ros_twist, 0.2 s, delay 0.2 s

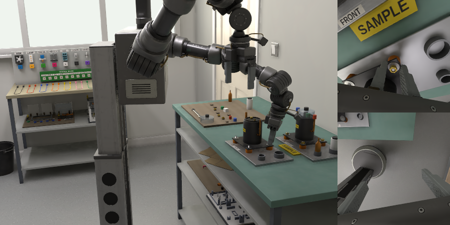R 389 -302 392, 0 0 -100, 50 -87 0, 110. L 586 45 50, -16 7 -98, -39 -92 0, 27. Base. Camera 199 -1598 666, -4 96 -28, 100 3 -3

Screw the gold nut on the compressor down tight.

right_twist: {linear: {x: 0.000, y: 0.000, z: 0.000}, angular: {x: 0.00, y: 0.00, z: 0.00}}
right_gripper: {position: 0.110}
left_twist: {linear: {x: 0.003, y: 0.008, z: 0.003}, angular: {x: 0.01, y: 0.00, z: 0.71}}
left_gripper: {position: 0.010}
cmd_vel: {linear: {x: 0.000, y: 0.000}, angular: {z: 0.00}}
